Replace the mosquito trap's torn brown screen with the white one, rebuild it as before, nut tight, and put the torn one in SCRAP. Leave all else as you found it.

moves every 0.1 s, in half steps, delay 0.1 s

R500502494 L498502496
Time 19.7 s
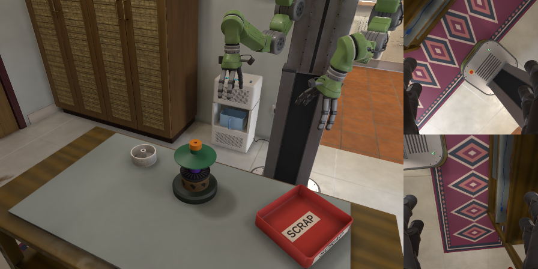C532 R530610509504599488457491410126t518426647i518574647m482574647r482426647e577576562 L601615470479597511473484595126t518574647i518426647m482426647r482574647e661566517

hold
R500504497e516510515 Le517496523
hold
hold
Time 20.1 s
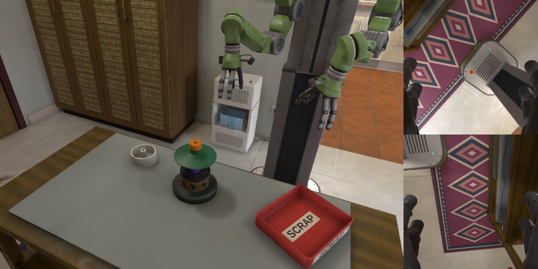C532 R530610509504599488457491410126t518426647i518574647m482574647r482426647e577577562 L601614470479597511473484595126t518574647i518426647m482426647r482574647e661565517

R498502496
hold
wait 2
B502498500
B509492499
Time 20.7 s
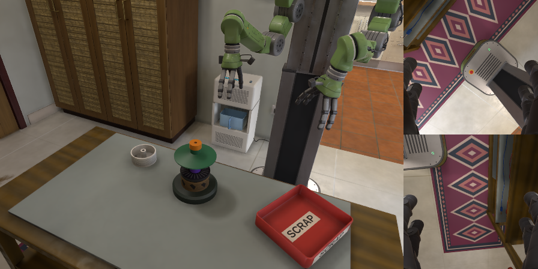C532 R530610508504599488457491410126t518426647i518574647m482574647r482426647e577578562 L601614469479597511473484595126t518574647i518426647m482426647r482574647e661565517

B518483497
B527474496
B534466495
B540461494
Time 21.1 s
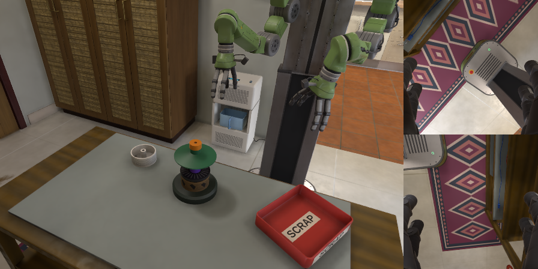C532 R521609505503599488456491410126t518426647i518574647m482574647r482426647e568578558 L591614465479597511474484595126t518574647i518426647m482426647r482574647e653565513

B545457494
B548454493
L501504498 B548453493
B547454493
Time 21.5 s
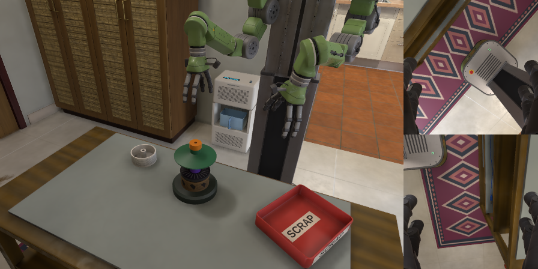C532 R494610495504599488455491411126t518426647i518574647m482574647r482426647e545578549 L564614454479597511475484596126t518574647i518426647m482426647r482574647e629565502

B545456494
B541460494
B536466496
B532474496
